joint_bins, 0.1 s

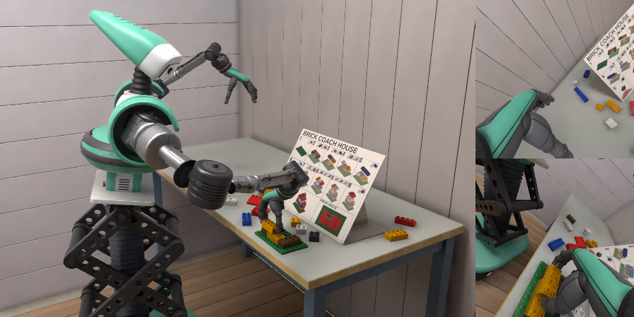R joints 68 63 -74 101 111 -70 -78, 427 -199 807, 0 0 -100, -26 96 0, 64, tips 14 7 124, 24 86 125, 6 86 125, -10 43 56, -22 42 51. L joints 94 82 -52 122 83 -90 39, 448 312 1113, 0 0 -100, -100 -1 0, 96, tips 15 12 123, 21 -106 124, 4 -106 125, -13 -107 122, -28 -104 102. Torso joints 218. Base. Camera 49 -1446 1426, 20 93 -30, 98 -22 -1

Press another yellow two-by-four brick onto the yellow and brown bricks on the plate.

130 129 130 130 129 125 130 206 128 127 128 128 130 128 128 130 128 128 129 130 129 126 130 128 128 128 128 128 128 128 255 128 128 128 128 128 128 128 128 128 128 128 128 128 128 128 128 128 128 128
